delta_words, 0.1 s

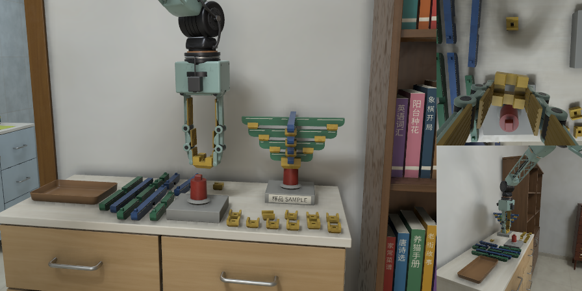R -37 247 1131, 1 100 2, 94 0 -33, 51. Camera 378, 0 19 98, 100 1 0

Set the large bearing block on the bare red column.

R left 9 up 19 near 41 tipnear 1 ccw 5 tipleft 1 close 10
